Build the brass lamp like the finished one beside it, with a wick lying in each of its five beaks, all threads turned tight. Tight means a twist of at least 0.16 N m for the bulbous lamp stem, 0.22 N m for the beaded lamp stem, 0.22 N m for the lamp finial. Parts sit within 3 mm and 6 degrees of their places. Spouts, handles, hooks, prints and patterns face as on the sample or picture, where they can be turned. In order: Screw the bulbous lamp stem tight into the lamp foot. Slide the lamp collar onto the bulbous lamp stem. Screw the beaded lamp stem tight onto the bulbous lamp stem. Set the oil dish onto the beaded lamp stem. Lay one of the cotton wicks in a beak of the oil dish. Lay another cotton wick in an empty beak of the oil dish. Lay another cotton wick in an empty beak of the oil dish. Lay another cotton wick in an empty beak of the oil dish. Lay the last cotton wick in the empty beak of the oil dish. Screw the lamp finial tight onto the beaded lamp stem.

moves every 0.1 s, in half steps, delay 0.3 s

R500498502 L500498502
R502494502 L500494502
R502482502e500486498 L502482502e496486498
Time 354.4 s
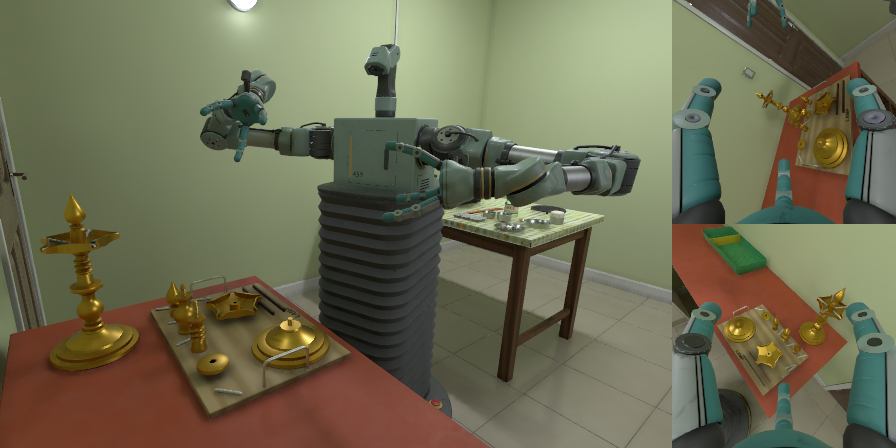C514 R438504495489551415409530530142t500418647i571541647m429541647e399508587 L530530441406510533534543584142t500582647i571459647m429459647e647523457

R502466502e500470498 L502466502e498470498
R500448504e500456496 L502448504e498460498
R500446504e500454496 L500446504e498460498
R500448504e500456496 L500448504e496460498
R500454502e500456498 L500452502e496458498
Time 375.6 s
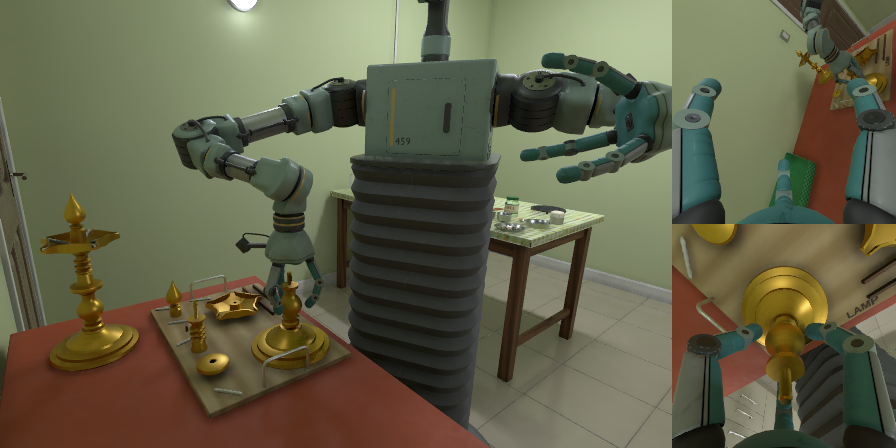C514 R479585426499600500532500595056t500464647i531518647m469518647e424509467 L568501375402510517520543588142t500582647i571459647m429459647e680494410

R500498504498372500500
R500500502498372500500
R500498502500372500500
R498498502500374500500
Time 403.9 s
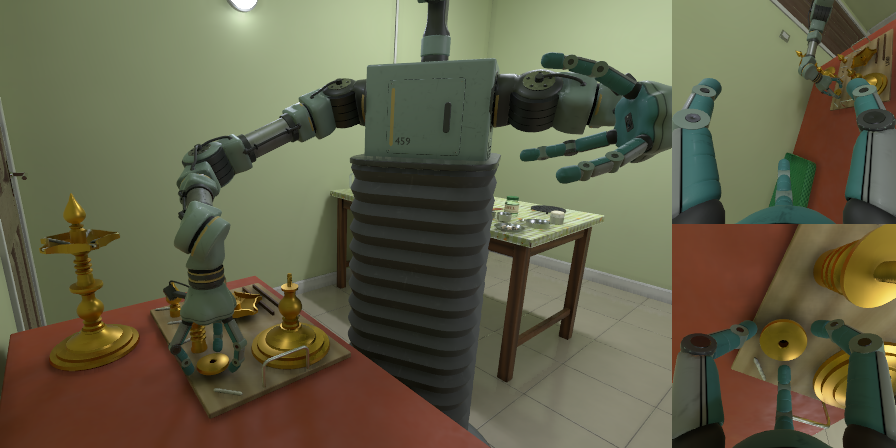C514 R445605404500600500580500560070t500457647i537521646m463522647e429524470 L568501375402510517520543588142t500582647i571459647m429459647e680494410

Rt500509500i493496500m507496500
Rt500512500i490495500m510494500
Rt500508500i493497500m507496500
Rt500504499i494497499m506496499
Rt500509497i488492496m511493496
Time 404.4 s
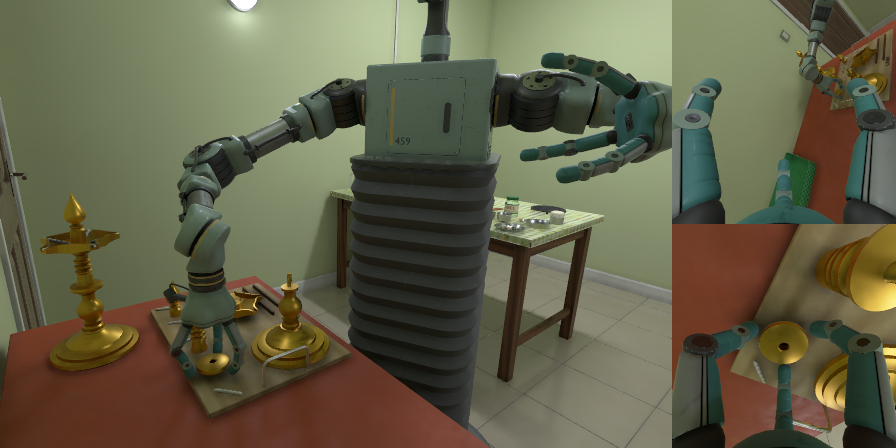C514 R445605404500600500580500560055t500465647i531518647m470518647e429524470 L568501375402510517520543588142t500582647i571459647m429459647e680494410

Rt500515494i480488492m519489492
Rt500515494
hold
Rt500514495i481488492
hold
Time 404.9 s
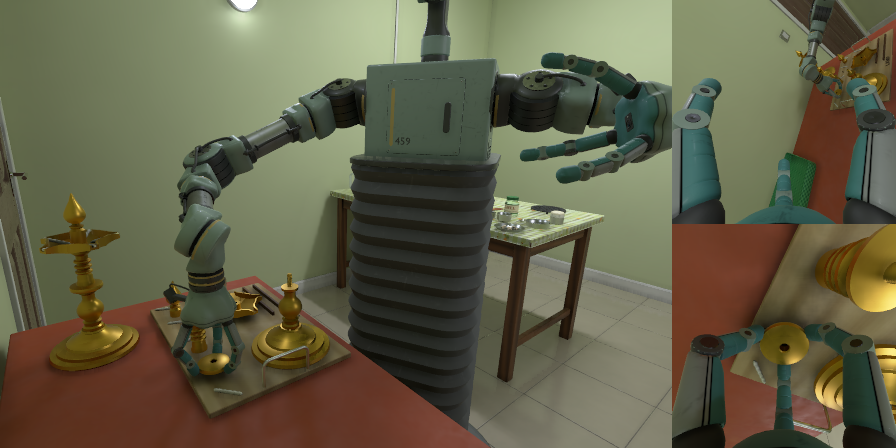C514 R445605404500600500580500560051t500467646i530517646m472517646e429525470 L568501375402510517520543588142t500582647i571459647m429459647e680494410

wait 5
R502478502500498500500
R504460502500496500500
R509434507500486500500
R519420516500476500500
R528412521500466500500
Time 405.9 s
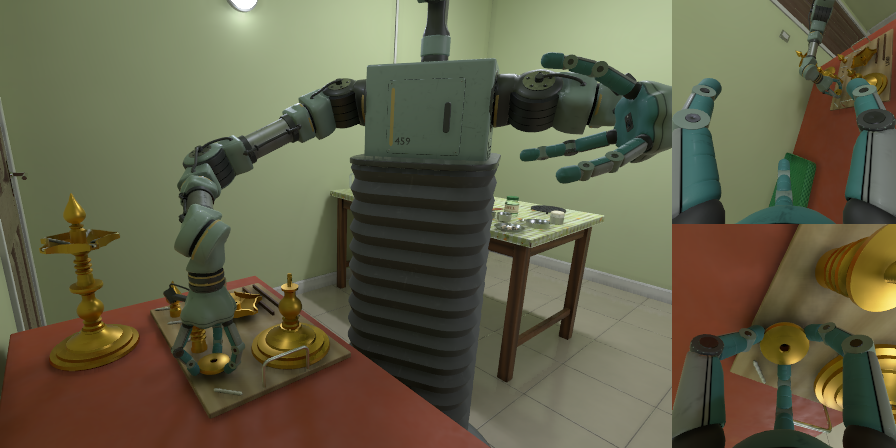C514 R446603404500600500579500561051t500467646i530517646m472517646e428523470 L568501375402510517520543588142t500582647i571459647m429459647e680494410

R532414525500462500500
R534422525500458500500
R534428525502458500500
R536434525502458498500
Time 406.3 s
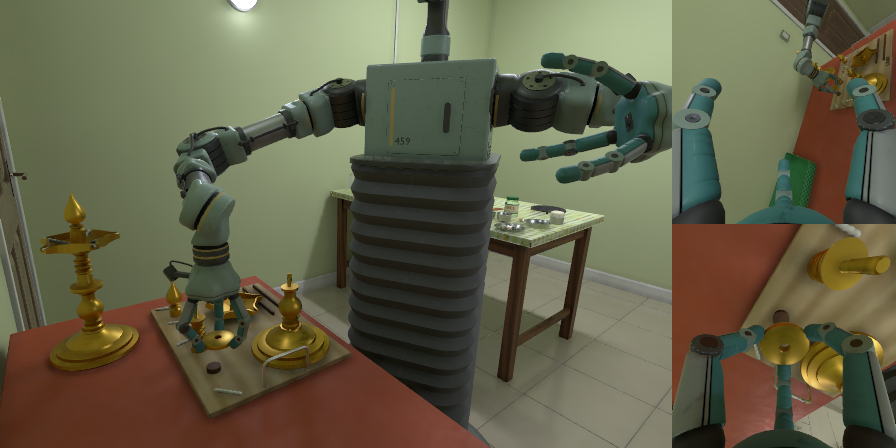C514 R449590407500600500569500572051t500467646i530517646m472517646e424514472 L568501375402510517520543588142t500582647i571459647m429459647e680494410

R536436525500458498500
R538440528500458498500
R540442528500458500500
R543444530500458500500
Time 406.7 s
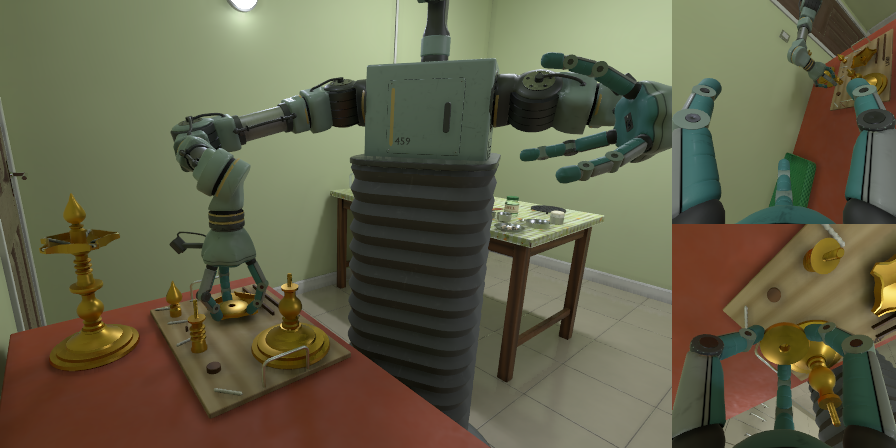C514 R456577411500600500547500588051t500467646i530517646m472517646e422507472 L568501375402510517520543588142t500582647i571459647m429459647e680494410

R545446532500458500500
R551448537500458500500
R558452542500458500500
R564466544502462500500
